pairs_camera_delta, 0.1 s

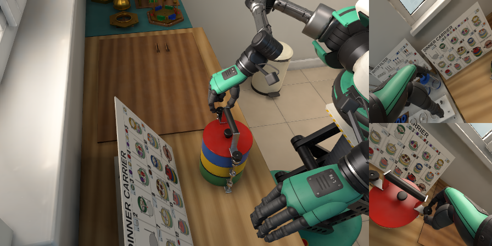R 108 -43 874, -2 68 73, -99 11 -13, 12, tips 15 28 124, 15 66 126, 6 44 71, -10 40 63, -22 41 57. L 183 158 520, -2 67 74, 98 -12 14, 96, tips 15 12 123, 21 -106 124, 4 -106 125, -13 -107 122, -28 -104 102. Base. Camera 802, 2 -67 -74

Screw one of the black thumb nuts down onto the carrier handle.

R: position x=+0 y=+0 z=-1 rotation rx=+0.0 ry=+0.1 rz=+0.0 grip=+6 thumb thumb_x=-1 thumb_y=-4 thumb_z=+0 index index_x=+2 index_y=+4 index_z=+0 middle middle_x=+0 middle_y=+0 middle_z=-1 ring ring_x=+0 ring_y=+0 ring_z=+0 little little_x=+1 little_y=+0 little_z=-1 | L: position x=+0 y=+0 z=+0 | base forward=+0 left=+0 turn_left=+0.0
